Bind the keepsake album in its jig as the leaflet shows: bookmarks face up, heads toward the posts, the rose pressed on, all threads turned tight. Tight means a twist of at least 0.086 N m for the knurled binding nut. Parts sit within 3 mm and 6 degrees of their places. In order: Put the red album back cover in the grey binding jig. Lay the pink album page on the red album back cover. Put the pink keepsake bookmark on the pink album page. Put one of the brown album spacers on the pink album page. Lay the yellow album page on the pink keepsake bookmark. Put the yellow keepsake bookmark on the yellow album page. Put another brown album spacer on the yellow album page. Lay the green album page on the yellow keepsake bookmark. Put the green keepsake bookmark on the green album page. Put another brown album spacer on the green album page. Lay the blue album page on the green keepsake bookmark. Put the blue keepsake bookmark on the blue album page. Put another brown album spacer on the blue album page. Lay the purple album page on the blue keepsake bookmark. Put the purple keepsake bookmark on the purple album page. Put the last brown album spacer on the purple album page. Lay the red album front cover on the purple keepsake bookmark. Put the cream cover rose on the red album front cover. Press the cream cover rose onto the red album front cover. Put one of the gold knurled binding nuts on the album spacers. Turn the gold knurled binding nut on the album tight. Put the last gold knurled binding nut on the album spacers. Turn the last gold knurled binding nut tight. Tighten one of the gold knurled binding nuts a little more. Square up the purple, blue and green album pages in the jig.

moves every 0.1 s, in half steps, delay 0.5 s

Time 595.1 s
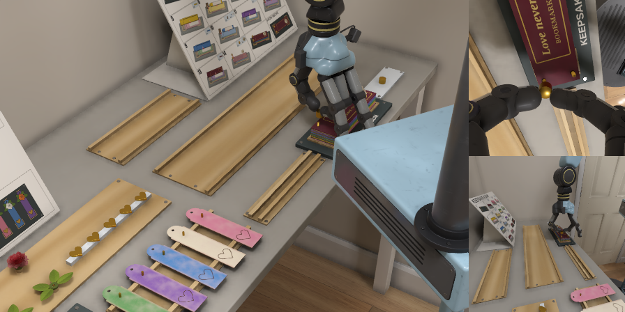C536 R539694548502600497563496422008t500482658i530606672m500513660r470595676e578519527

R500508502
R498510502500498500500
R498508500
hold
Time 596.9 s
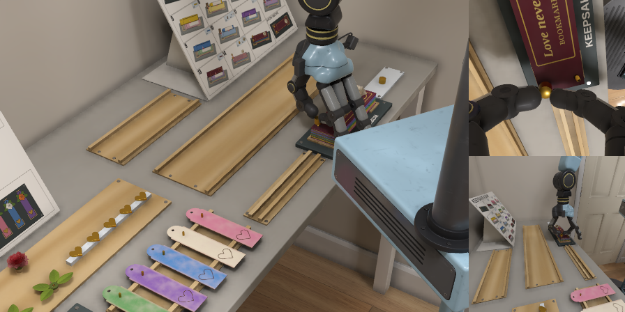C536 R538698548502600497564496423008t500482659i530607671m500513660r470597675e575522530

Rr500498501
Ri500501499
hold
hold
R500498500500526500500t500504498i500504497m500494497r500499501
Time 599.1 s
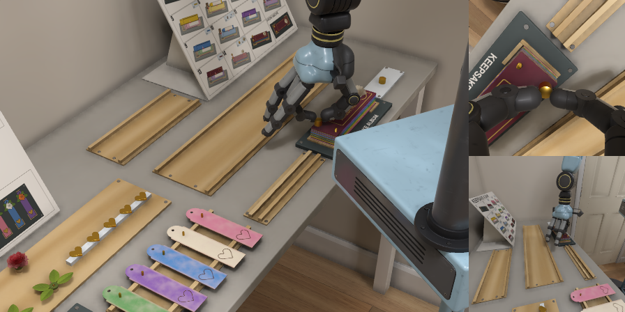C536 R538699549496600500400496494008t500482658i530608670m500513661r470595676e559519519

R498498500500590500500
R498498500500568500500
R500500500500538498500
hold
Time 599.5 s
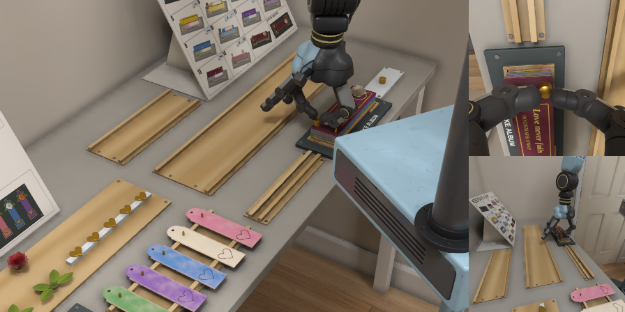C536 R538699549497600502429496570008t500482658i530608670m500513661r470595676e550520512

hold
hold
R500498500500492500500t500504497m500493496
R500498500500484500500t500501500m500499500
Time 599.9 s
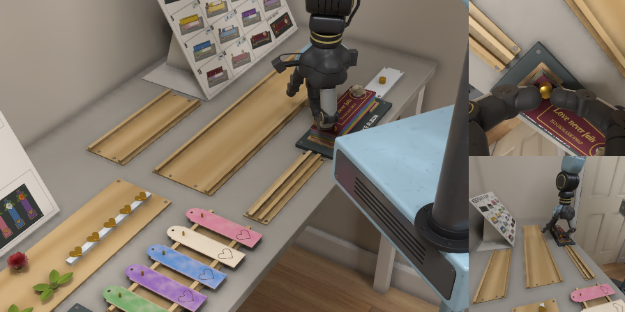C536 R538699549499600503491497600008t500482658i530608670m500514661r470595676e540522505

R502496500500464500500t500499500m500501500
R500496498500442502500t500499500e529490514
R500496498500418502500t500498500m500502500
R500500498500396500500t500497500i500504497m500504500r500507497
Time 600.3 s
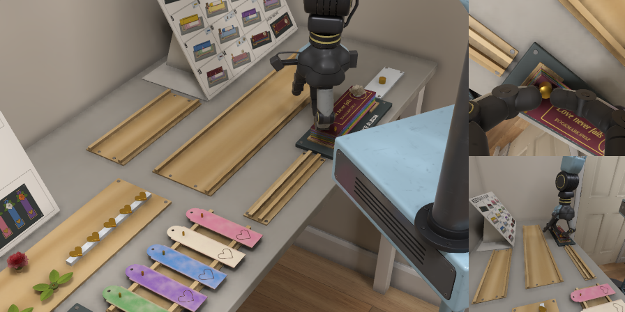C536 R538699549500600503493497600008t500482658i530608670m500514661r470595676e540522504

R500500500500386500500i500508494m500504499r500518490
R500500500500384500500t500499499i500510492r500518490
R500498498500386500500i500508494r500516490
R500500498500386502500r500512492
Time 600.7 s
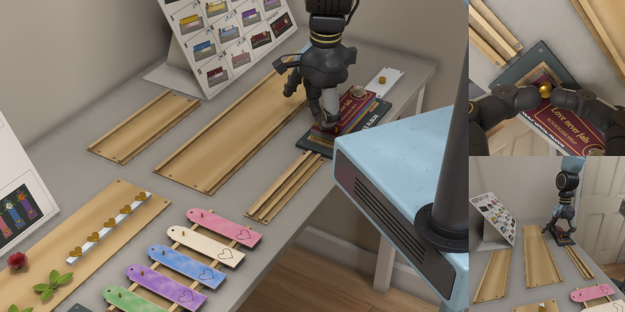C536 R538698549499600503469496595009t500482659i530608670m500514661r470595676e544521506

R502500500498386502500i500512490r500510493
R502500500498386500500i500510491r500508493
R500500498500386500500r500505496
R500500498500386500500e527502522
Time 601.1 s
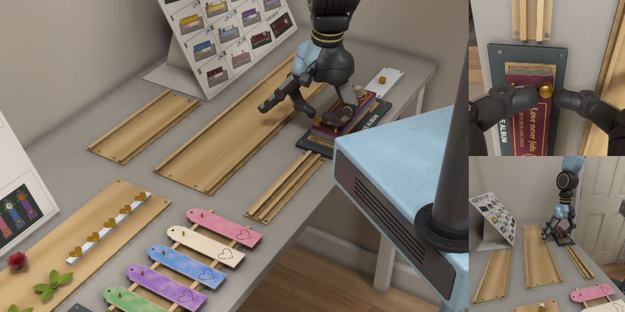C536 R538698549497600502410496544015t500479659i530612668m500518660r470608669e553519513

R504500500500386500500i500503497
R502500500500386500500i500503497
R502502500500386502500i500503497
R502502500500390502500i500506495e527508524
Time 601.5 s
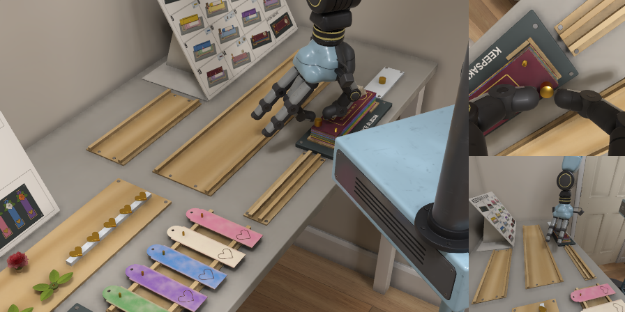C536 R538698548497600498412496452015t500480658i530620661m500518660r470622659e564519521

R502504500500406500500i500507494
R498504500500430500500t500502500m500498500
R500502500500466500500t500505500m500495500
R500500500500496500500
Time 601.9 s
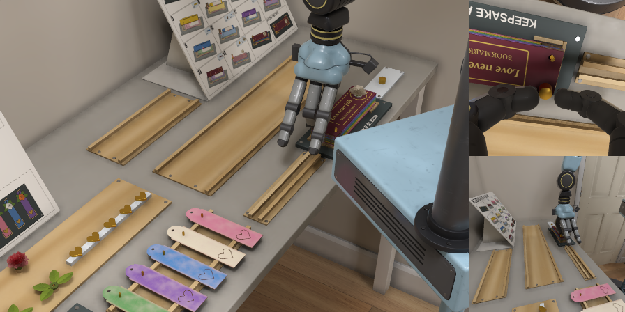C536 R538698548499600497468497405015t500480658i530619662m500518660r470625657e568520524

R500500500500512500500t500501500m500495500
R500500500500518500500t500498500m500495500
R500500500500534500500t500501499m500497498
R500500500500556500500t500504498i500497503m500493496r500497503
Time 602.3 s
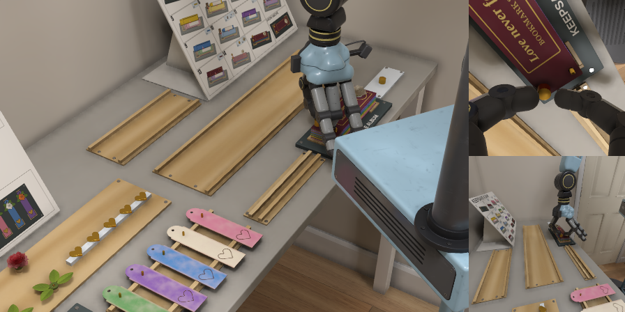C536 R539699548501600497539497408014t500480658i530624658m500517660r470625657e573521529

R498500500500584500500t500508496i500493506m500490494r500493506
R500500500500604500500t500508495i500491508m500489493r500491508
R500500498500612500500t500509495i500492507m500488493r500492507e467496476
R498500500500614500500i500492506r500492506
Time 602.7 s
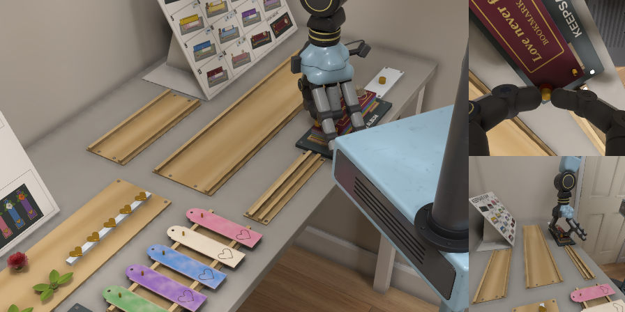C536 R539699548501600497531497405008t500481658i530625657m500513661r470625657e572521528

R498500500500614500500i500492506r500492506
R500500500500612500500r500494504
R500500500498612500500i500495503r500495504
R500500500498614500500
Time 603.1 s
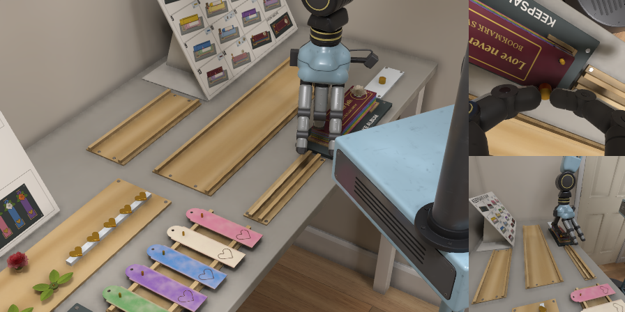C536 R538699548499600497477497403008t500482658i530619662m500513660r470619662e569520526

R500500502500614498500
R500500502500612498500t500509496i500496502r500499500e452502465
R500500502500612500500i500495503r500502499
R500500502500614500500
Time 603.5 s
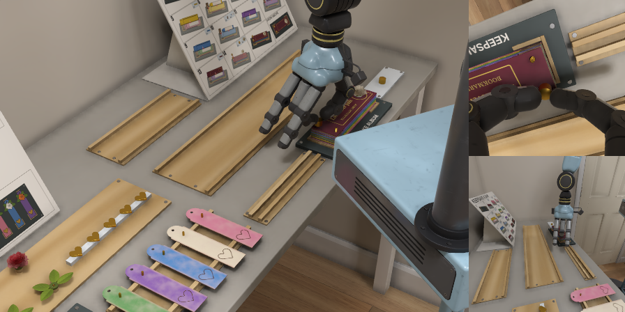C536 R538699548496600499408496461008t500482658i530610669m500513660r470609669e561520520

R500500502500614498500i500495502
R500500500500610498500
R500500500502592500500
R502500500502568500500i500496502m500487492e462508474
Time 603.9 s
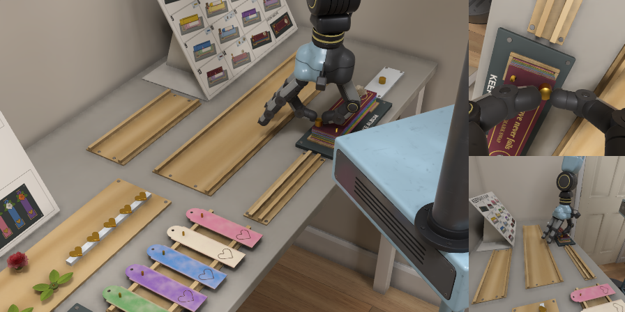C536 R538699549497600501406496533008t500482658i530606671m500513660r470605672e555520515

R502500500500538500500
hold
hold
R502500500500492500500t500506496i500499500m500490494
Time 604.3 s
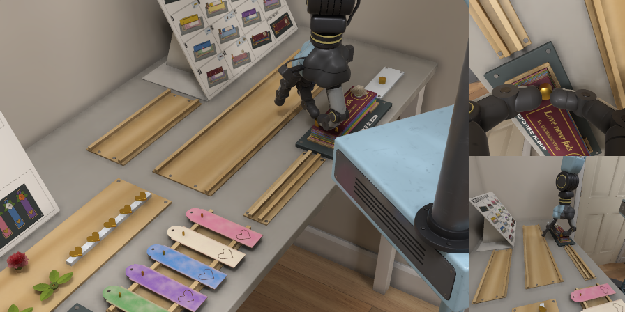C536 R538699549498600503461497592008t500482659i530600674m500514661r470606672e545521508

R500498500500484500500t500502499i500500499m500496498r500501500
R500496500500466500500t500499500i500501500m500501500
R500496500500444500500
R500496500500416500500t500498500i500501500m500502500r500500501
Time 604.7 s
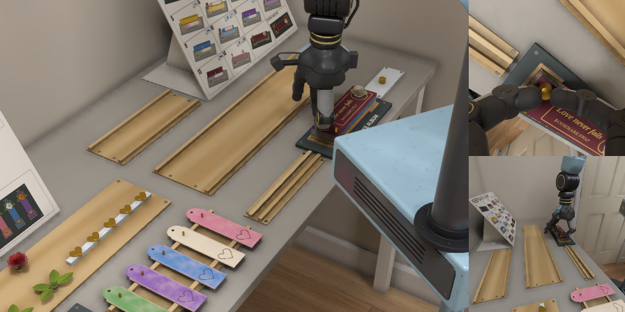C536 R538699549499600503493497600008t500482659i530596676m500514661r470606672e540522505

R500498500500396500500m500502500
R500500498500386500500t500497500i500506497m500504500r500504498
R500500498500384502500t500498500i500516491r500512492
R500500498500386502500i500520487r500513492
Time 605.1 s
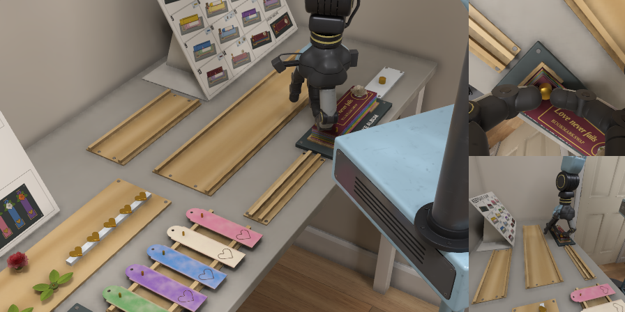C536 R538699549499600503481497598008t500482659i530596676m500514661r470606672e542521506

R502500500500386502500t500500499i500519487m500501499r500515489e538500526
R500500500500386500500i500513490r500508494
R500500498500384500500i500509493r500508493
R502500498500384500500r500506495
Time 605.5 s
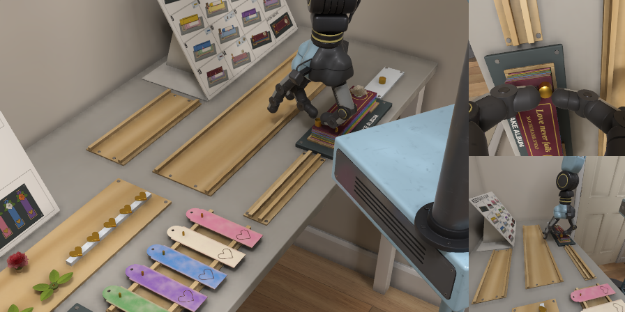C536 R538698549497600502415497553013t500480659i530599674m500517661r470603673e553519514

R504500498498386500500r500505495
R502500500500386500500i500501499
R500500500500386500500r500502498
R502500500500386500500
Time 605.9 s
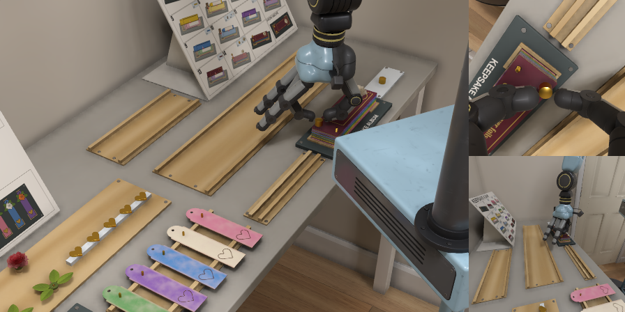C536 R538698548496600499404496471015t500480658i530621660m500518660r470619662e561519519

R502502500500390502500
R502504500500408502500i500502498e521508521
R500504500500432500500t500502500i500502498m500499500
R498502500500466500500t500505500m500495500
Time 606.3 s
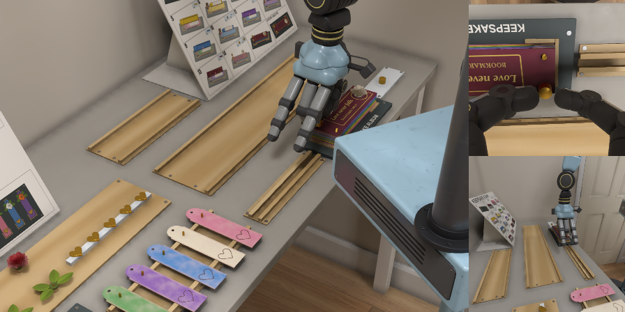C536 R539698548498600497459497409015t500480658i530624658m500518660r470623658e568520524

R500500500500494500500
R502500500500510500500t500499500m500495500
R500500500500518500500m500495500
R500500500500536500500t500501499i500502498m500498499
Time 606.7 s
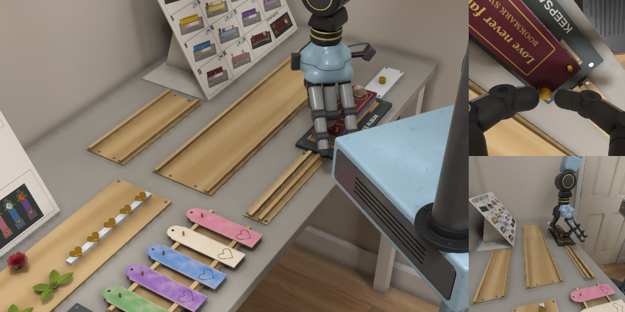C536 R539699548500600497525497403015t500480658i530623659m500518660r470625657e572521528

R500500500500558500500t500505498i500499500m500495497r500495504
R498500498500584500500t500508496i500496504m500491494r500493506
R498500498500602500500t500508496i500493506m500489493r500493506
R500500500500612500500t500509496i500493505m500488493r500492506
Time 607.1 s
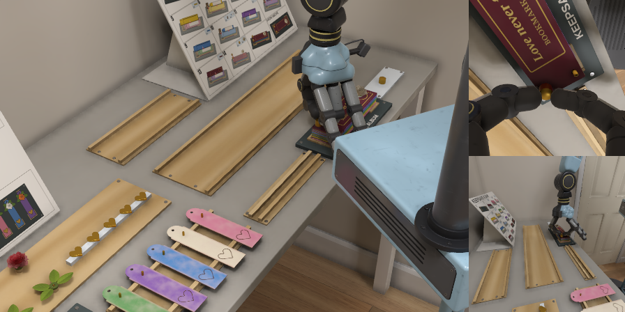C536 R539699548501600497537497407009t500482658i530622659m500514660r470625657e572521528

R500500500498614500500i500493505r500492506e467496476
R500500500498614500500i500493505r500492506
R498500502500614498500i500492505m500487493r500492505
R500500502500614498500t500507496i500494504m500489494r500492505
